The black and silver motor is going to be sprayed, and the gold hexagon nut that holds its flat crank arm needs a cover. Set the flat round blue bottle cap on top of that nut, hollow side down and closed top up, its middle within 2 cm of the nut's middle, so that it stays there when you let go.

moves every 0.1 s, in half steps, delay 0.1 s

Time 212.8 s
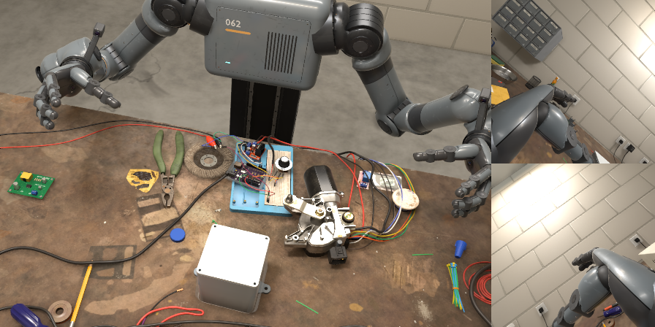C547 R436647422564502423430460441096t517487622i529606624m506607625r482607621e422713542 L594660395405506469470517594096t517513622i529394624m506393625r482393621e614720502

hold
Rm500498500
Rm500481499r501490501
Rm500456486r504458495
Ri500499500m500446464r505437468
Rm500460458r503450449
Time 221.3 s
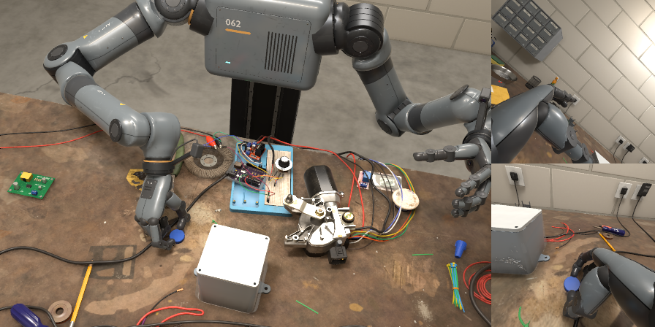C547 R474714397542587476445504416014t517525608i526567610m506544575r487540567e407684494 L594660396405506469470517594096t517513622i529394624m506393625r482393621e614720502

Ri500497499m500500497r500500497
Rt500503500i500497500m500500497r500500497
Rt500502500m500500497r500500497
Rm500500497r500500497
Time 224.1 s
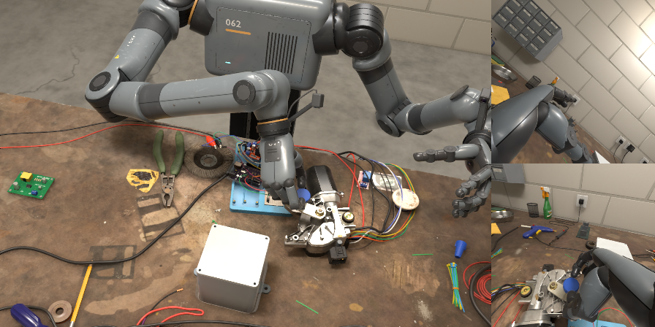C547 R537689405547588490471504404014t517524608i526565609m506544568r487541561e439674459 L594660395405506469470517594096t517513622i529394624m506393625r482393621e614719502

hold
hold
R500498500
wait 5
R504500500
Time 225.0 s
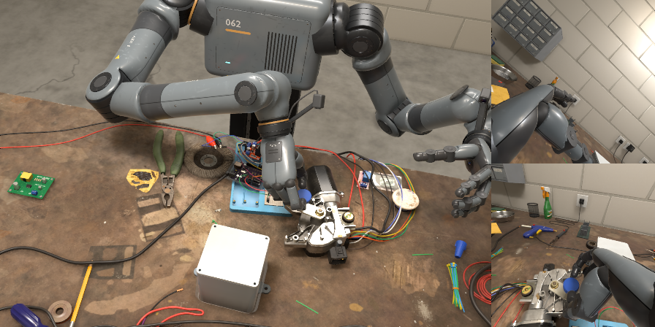C547 R537689405547587490471504404014t517524608i526565609m506544568r487541561e440674459 L594660395405506469470517594096t517513622i529394624m506393625r482393621e614720502

R508502498
R510502496
R510502496
R510502498
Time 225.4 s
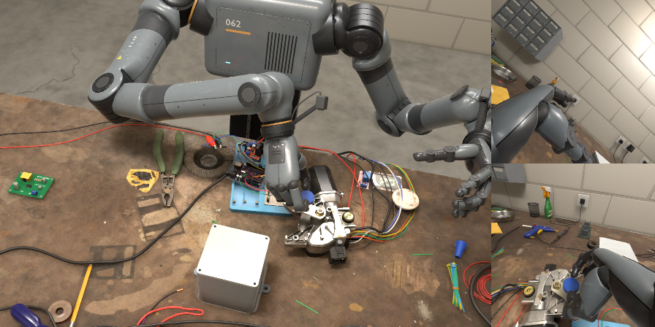C547 R538690404547588490471504404014t517524608i526565609m506544568r487541561e441674458 L594660396405506469470517594096t517513622i529394624m506393625r482393621e614720502

R510504498
R510504498
R510502498
R510502498
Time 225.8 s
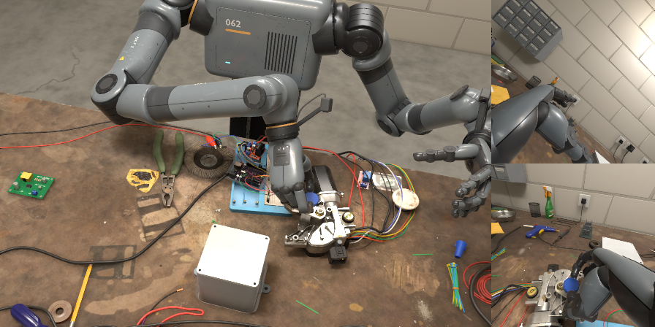C547 R541690404547588490471504404014t517524608i526565609m506544568r487541561e443674457 L594660396405506469470517594096t517513622i529394624m506393625r482393621e614720502

R510504498
R510504496
R508504496
R508504496
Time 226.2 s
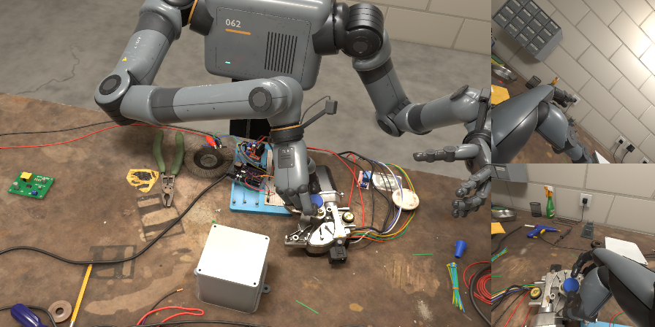C547 R543691403547588490471504404014t517524608i526565609m506544568r487541561e445674457 L594660396405506469470517594096t517513622i529394624m506393625r482393621e614720502

R508504496
R508504498
R508506498
R506508496
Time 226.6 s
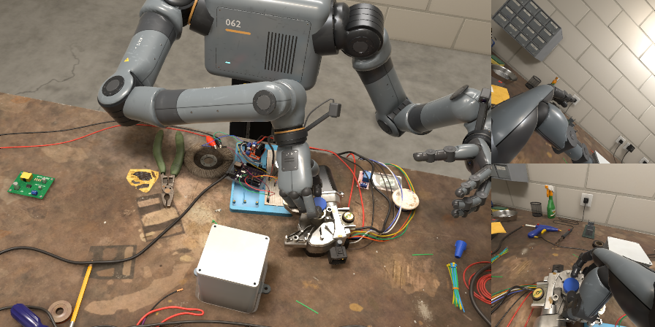C547 R545692402547588490471504404014t517524608i526565609m506544568r487541561e446674456 L594660395405506469470517594096t517513622i529394624m506393625r482393621e614720502

R506508494
R504508496
R502506498
R500506498
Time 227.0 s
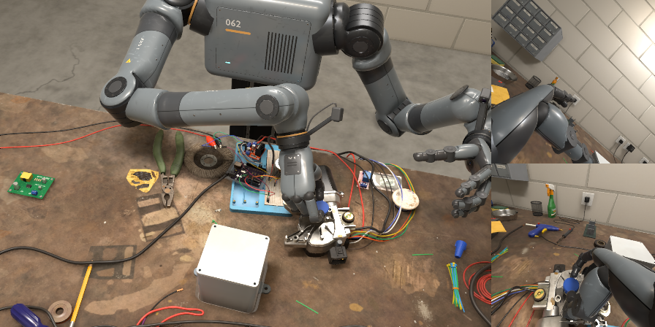C547 R546694401547588490471504404014t517524608i526565609m506544568r487541561e447674456 L594660395405506469470517594096t517513622i529394624m506393625r482393621e614720502

R500506496
R500498500
R498498502i500497499
Rt500502500i500496499
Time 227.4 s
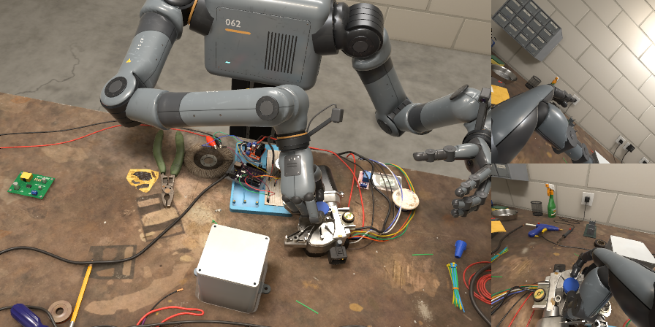C547 R546694401547587490471504404014t517524608i526565609m506544568r487541561e447675456 L594660396405506469470517594096t517513622i529394624m506393625r482393621e614720502

hold
hold
hold
Rt500501499i500497498
Rt500500499i500499500
